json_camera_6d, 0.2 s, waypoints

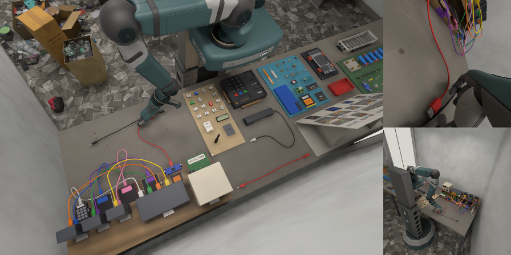R -226 -50 966, -39 13 91, -60 72 -36, 29, tips 16 16 107, 16 77 107, 7 43 74. Base. Camera 1690, 3 -38 -93
{"arm": {"position": [-0.226, -0.050, 0.966], "rotation": [0.702, 0.683, 0.202, -0.595, 0.718, -0.361], "gripper": 0.029, "thumb": [0.016, 0.016, 0.107], "index": [0.016, 0.077, 0.107], "middle": [0.007, 0.043, 0.074]}, "base": [0.000, 0.000, 0.000]}

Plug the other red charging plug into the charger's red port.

{"arm": {"position": [-0.220, -0.042, 0.964], "rotation": [0.719, 0.663, 0.211, -0.570, 0.735, -0.366], "gripper": 0.029, "thumb": [0.016, 0.016, 0.107], "index": [0.016, 0.078, 0.108], "middle": [0.007, 0.043, 0.074]}, "base": [0.000, 0.000, 0.000]}
